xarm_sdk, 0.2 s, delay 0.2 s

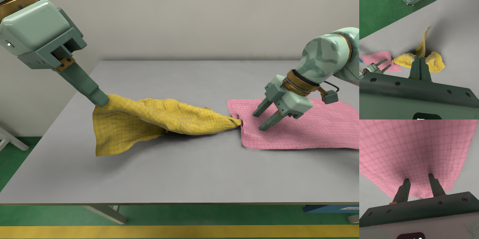R 563 -245 160, 0 28 -96, -100 1 0, 46. L 460 137 330, 2 -36 -93, 53 80 -30, 2. Base. Head 0 48. Camera 268 0 488, 67 0 -74, 0 -100 0
right.set_servo_cartesian([562.8, -244.6, 159.7, -179.9, 16.1, -90.6])
right.set_gripper_position(355)
left.set_servo_cartesian([459.6, 136.7, 329.9, -162.4, 11.9, 150.1])
left.set_gripper_position(14)
base.move(0.0, 0.0, 0.0)
head.move(0.0, 47.9)

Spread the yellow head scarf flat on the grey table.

right.set_servo_cartesian([562.5, -244.6, 157.0, -180.1, 16.1, -90.7])
left.set_servo_cartesian([457.1, 138.1, 329.1, -158.6, 7.2, 162.7])
left.set_gripper_position(39)
base.move(0.0, -0.1, 0.0)
head.move(0.0, 47.8)
